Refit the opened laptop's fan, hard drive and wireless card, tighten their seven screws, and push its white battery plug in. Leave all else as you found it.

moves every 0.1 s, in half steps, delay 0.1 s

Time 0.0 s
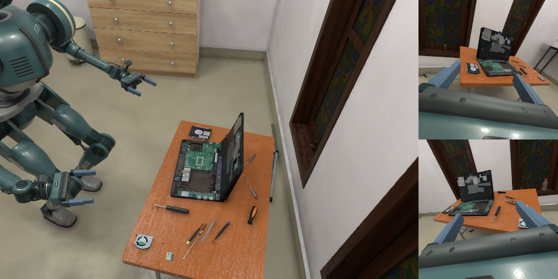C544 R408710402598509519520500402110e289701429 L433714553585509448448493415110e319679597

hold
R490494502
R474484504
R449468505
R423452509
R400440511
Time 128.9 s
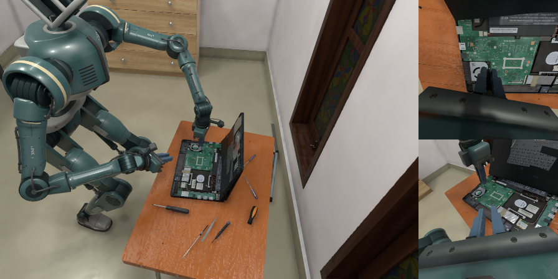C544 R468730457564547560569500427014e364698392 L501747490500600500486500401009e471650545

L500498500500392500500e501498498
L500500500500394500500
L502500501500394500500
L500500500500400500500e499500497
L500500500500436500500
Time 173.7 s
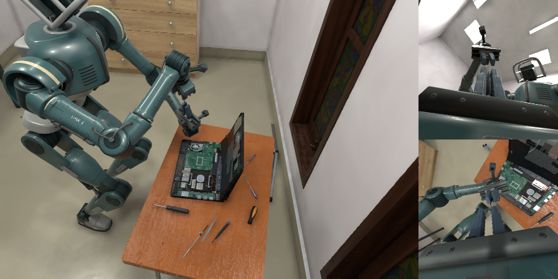C544 R481661472500585553556544429014e436654392 L484675476493406466431480570009e446691545

R499506493574546554500 L496524476525512507500
R505502485574546558500 L492544459545522512500
R513498477574546560500 L489566442565530517500
R519496469572546564500e421584499 L492588437582532522500
R522498462570544567500 L494608442591526526500
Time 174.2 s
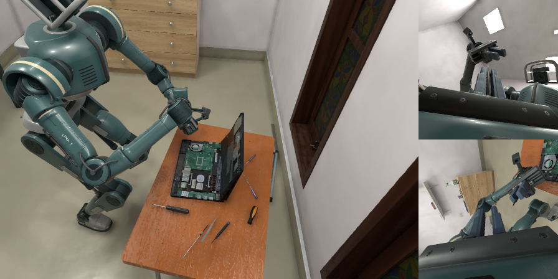C544 R482662468501533595495594467014e417677387 L482686466493424435447448567009e448687554

R526502453569542569500 L504626458596514531500
R533506442569542569500 L515638476597502533500e526452558
R536512435569542569500 L532640502593486532500e524452553
R537518429569540569500 L546634525587470527500e518458548
R537526424569538569500 L564618551575454519500
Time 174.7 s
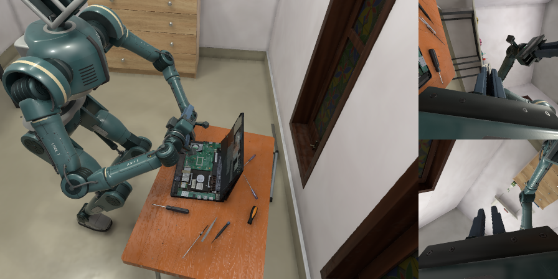C544 R490663454536481591439569538014e396693391 L486719459503496400473404503009e453676568

R537534420570536567500 L578596569563444511500
R530538424563532560500 L579564573544444500500
R525538430554528551500 L571534570529448494500
R521538435549528547500 L567516570520450489500
R518542436548528544500 L564496571512452483500
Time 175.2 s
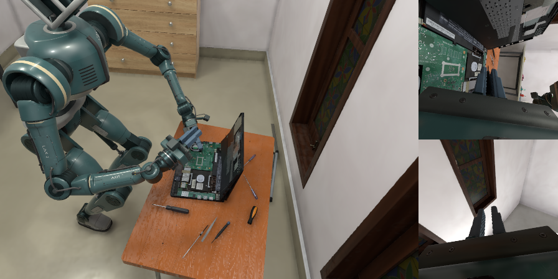C544 R499672434574468559437497578014e382698394 L505737476545538419489412453009e440685577

R515546439549526542500 L561480570504454477500
R512550435549528542500 L558466571497454472500e393574460
R509562427555532547500 L553440572486454463500
R507574417562536552500 L545412574473458453500
R499588411568542558500 L528392574464466444500
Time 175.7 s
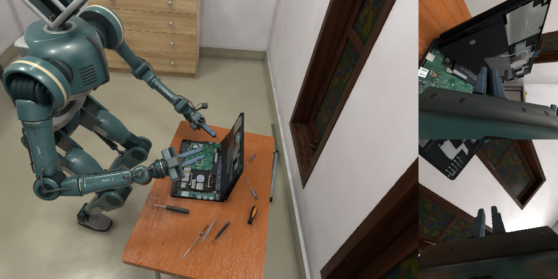C544 R502686416596484523472439574014e374698392 L520727495581520444488413452009e413703565

R491598410570548558500e485486475 L506378569456476438500
R479606411572552559500 L476368557449492435500
R471608414572554559500 L451366546448508432500
R461608423569556560500 L426372537448526432500
R451608429565560560500 L404382531447540434500
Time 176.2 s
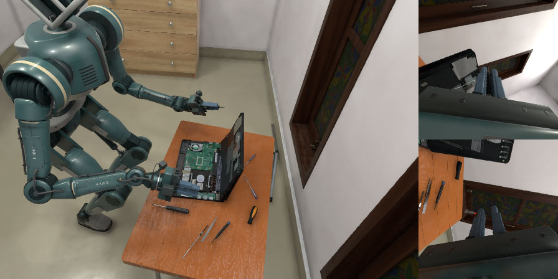C544 R497713393593535486537409518014e372696388 L516695511578454458445418486009e402707554

R439608437564562562500e524504509 L386398529450554435500
R429606443562564561500e533504509 L372414529457566436500
R422598449557566563500e542504510 L369434530465572442500
R418590458554566564500e551504514 L374452530471570447500
R420576468549562562500e554498512 L399468524479556460500
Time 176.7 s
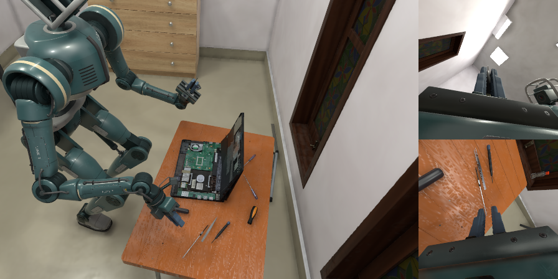C544 R480740378545587480567452443014e381697391 L486673519519411460422462549009e406705563

R423566476541556559500 L431480517487540472500
R439548485531544547500 L461490509492524483500
R458530490521530532500
R478514494510516516500
hold
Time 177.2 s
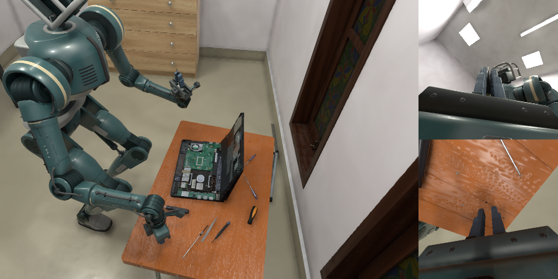C544 R465753373501600500547499412014e391696392 L474669522493406466431480570009e408704564

R498502499
hold
hold
hold
R502512501
R503524503
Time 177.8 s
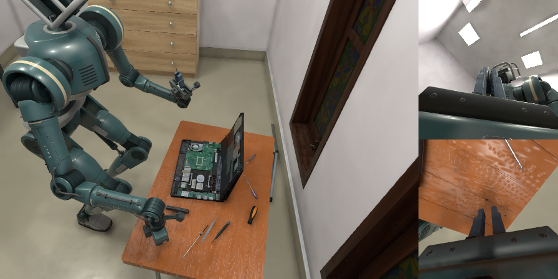C544 R464754373500600500546500411014e391696393 L474669522493406466431480570009e408704564

R506536505
R506540505
R503534503
R502520501
R500510500
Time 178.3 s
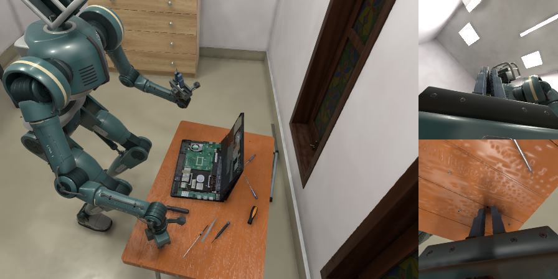C544 R465762374500600500546500411014e394696395 L474669522493406466431480570009e408704564

R500510500 L500500500
hold
hold
R500504500
R500498500
R502496501
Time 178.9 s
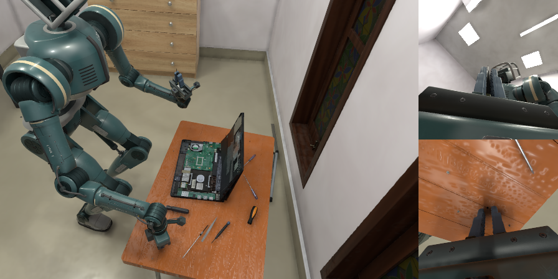C544 R465762374500600500546500411014e393696395 L474669522493406466431480570009e408704564

R504496502
R504500502
hold
R500504500
R500504500
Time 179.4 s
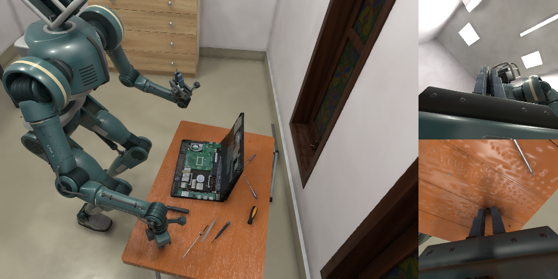C544 R466762374500600500546500411014e394696395 L474669522493406466431480570009e408704564

hold
hold
R500502500500500500497
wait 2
R500502500500500500497
hold
R501502498500502500497
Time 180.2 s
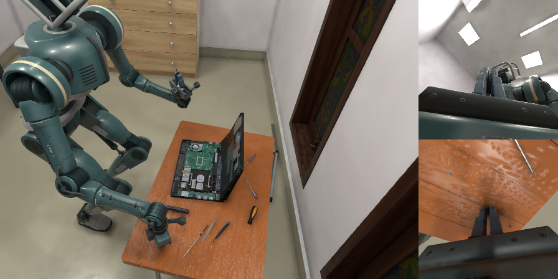C544 R466762375500600500546500411008e394696395 L474669522493406466431480570009e408704564

hold
hold
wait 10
R498498499
R500490500
R502468501
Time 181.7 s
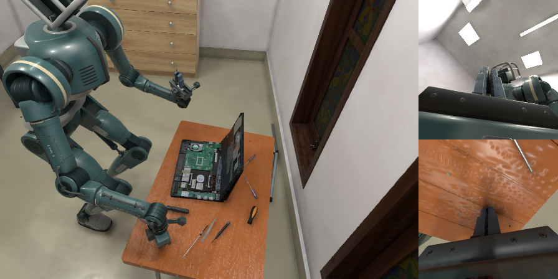C544 R466762374500600500546500411003e394696395 L474669522493406466431480570009e408704564

R504448500498498499500
R519430498492492494500
R542418495484484486500e500488480
R572410491474472475500
R596410491465462466500
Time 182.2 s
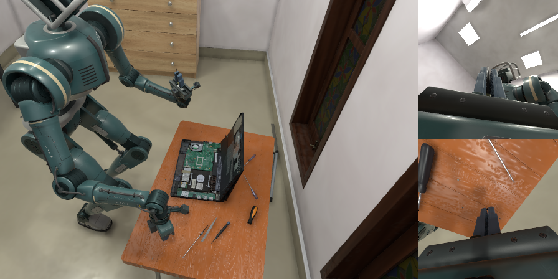C544 R474743373511599490555485418003e394694391 L474669522493406466431480570009e408704564

R612410492457456459500
R617406494454454457500
R614400501451454458500
R605392511450454460500e518482484
R596384520449456461500e516480483
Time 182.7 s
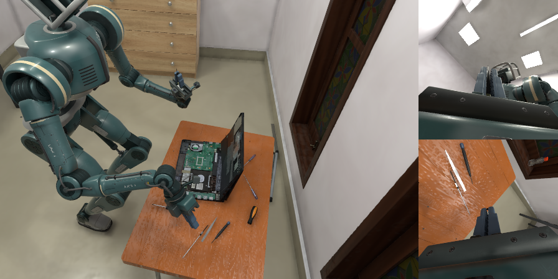C544 R503717373555576465566435461003e399690389 L474669522493406466431480570009e408704564

R589380527449458461500e517480486
R582378537449458463500e518480489
R575376543446460464500e521480488
R566370552442460463500e520480489
R553374562442462464500e518482490
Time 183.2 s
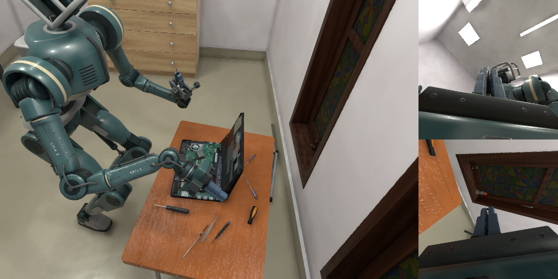C544 R524685383587534465543412521003e405685385 L474669522493406466431480570009e408704564

R542372572442464464500e519480491
R534372579441466466500e521478492 L500498500
R527376585439466465500e523478493 L502482496
R517378592436466462500e522478495 L503462493
R505388599434468461500e521482498 L504432486497500501500
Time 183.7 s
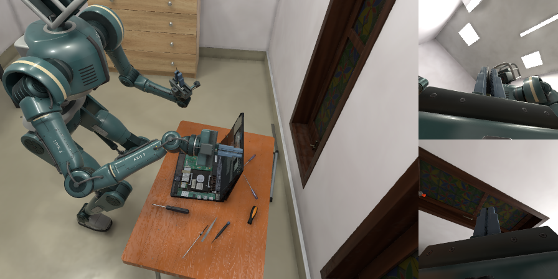C544 R532652405599489489501433574003e411679383 L474665521493406466431480570009e408704565

R493394607434470461500e522484501 L504404482495500502500
R483402613432470460500e522486506 L506384477495502502500
R476406619431470458500e524484509 L509374471495502502500
R465416625428470456500 L512370464495502502500
R455432627427472453500 L514378456494500504500
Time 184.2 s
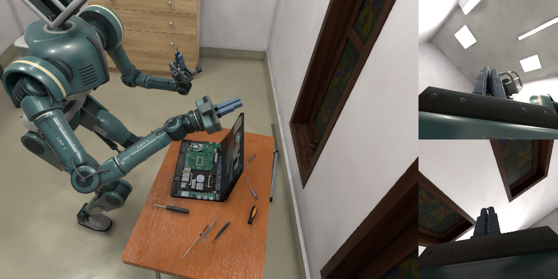C544 R527626435586459532464496593003e417675385 L476636514494404471432483572009e413704562

R443448630424470450500 L517392439496500505500
R435464633419468445500 L519414425497502503500
R426480627418468445500 L521462415499502502500
R424498617418468443500 L520512412501500503500
R422518607417466442500 L517562420504498502500
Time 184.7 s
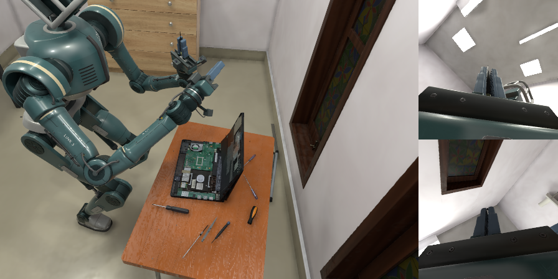C544 R510618468551467580460573555003e424673392 L481620495496404474434483573009e425702547

R422536594417464442500 L514598432504498500500
R424550575417462442500 L512622446505500498500e496504480
R429562555417462442500 L509628456506500496500
R436574534416460444500 L508632464506498496500
R443580514416458448500 L505630469506498496500
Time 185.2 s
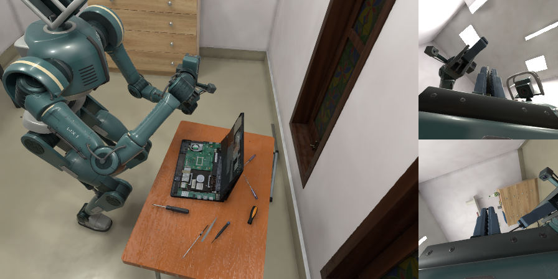C544 R491632486515521597504598478003e432659391 L484650481495405470432481571009e424703540

R454582490415456450500 L505624476
R461580469413456454500 L504610482503498497500
R471572449414456458500 L504582486
R479566435416458464500 L502554490503500499500
R489562442427464471500 L501526494
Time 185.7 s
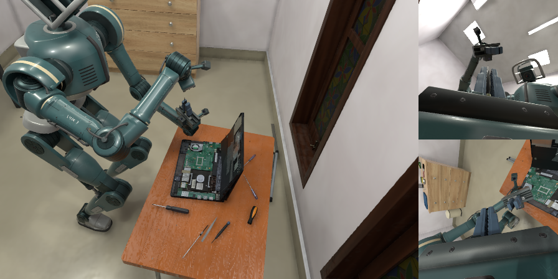C544 R482652477504581558556547431003e438640390 L484675476493406467431481570009e429700532

R494558455444472479500
R498554479466484489500
R501546498485492495500
R501536507494498499500
R500522509
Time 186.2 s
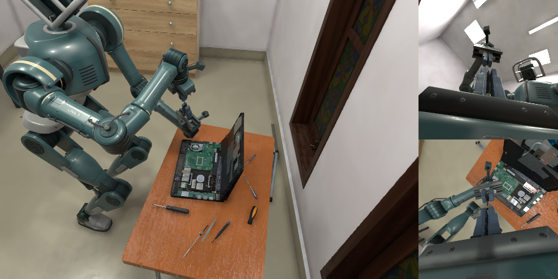C544 R482665471507594533569519430003e439638392 L484676476493406467431480570009e429700532

R500512504
hold
R500500500
hold
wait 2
L500500500503522508500
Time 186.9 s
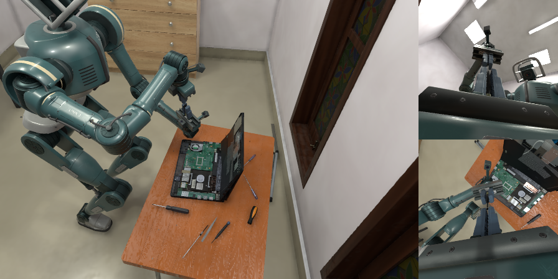C544 R482666472507594533569519430003e439638392 L484676476493406467431480570009e429700532

L500500500504546515500
L500500500504556520500
R498502499 L502500501504554520500
R499504502 L500500500503534512500
L500500500502512505500
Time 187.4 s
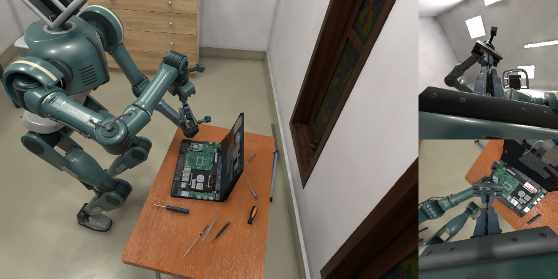C544 R481667472507594533569519430003e439638392 L484676476493406467467471590009e431700534

hold
hold
hold
R500502500
R501502503
R501504503
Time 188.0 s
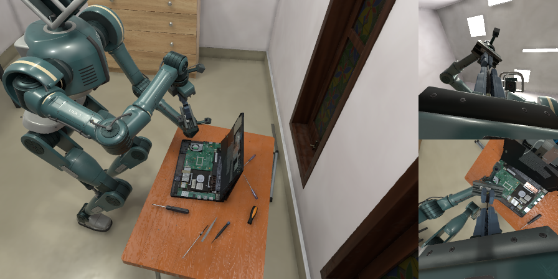C544 R481667472507594533569519430003e440639393 L484676476493406466469470590009e431700534

hold
hold
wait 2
R500500500502504501500
R500498500501508503500
R500500500500502500500
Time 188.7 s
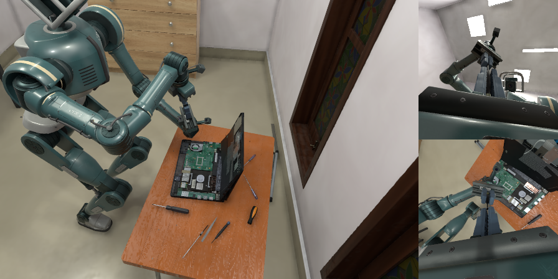C544 R482668473507594533567520429003e439639393 L484676476493406466469470590009e431700534

R499500502499494497500
hold
hold
hold
R500500500500500500511
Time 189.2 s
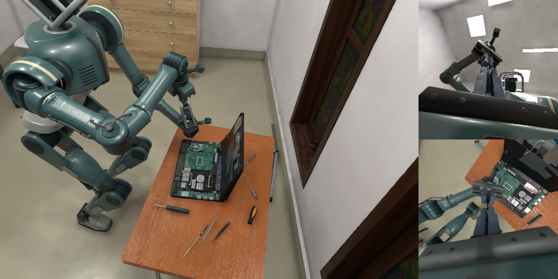C544 R481668473507594533569519430003e440639393 L484676476493406466469470590009e431700534

hold
hold
hold
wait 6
L501506503
L503512503500502500500
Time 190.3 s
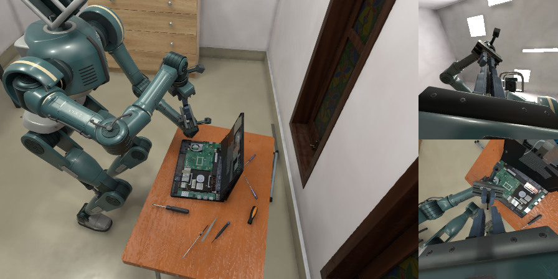C544 R481668473507594533569519430014e440639393 L484677476493406466469470590009e431700534

L511514501504508506500
L523510493507518514500
L546494477514534531500
L565474459520552547500
L577464443525564560500
